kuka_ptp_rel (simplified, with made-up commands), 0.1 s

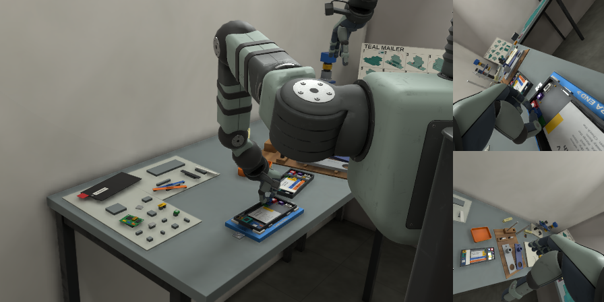R joints 142 -3 57 75 61 -23 -11, 562 12 402, 0 0 -100, 100 0 0, 81, tips 13 -10 103, 18 89 104, 3 90 105, -11 90 102. L joints 108 16 3 98 -28 16 -60, 524 160 26, 11 -4 -99, -74 67 -11, 3, tips 14 -26 91, 15 -48 92, 6 -37 56, -8 -35 50. Torso joints 821. Base. Camera -569 402 618, 92 -10 -38, -9 -99 5

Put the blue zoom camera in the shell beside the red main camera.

R: PTP_REL {A1 0.02, A2 0.03, A3 0.01, A4 0.05, A5 0.00, A6 0.02, A7 0.01}
L: PTP_REL {A1 -0.30, A2 -0.09, A3 0.09, A4 -0.28, A5 0.12, A6 0.08, A7 0.13}
L: GRIP(0.3)
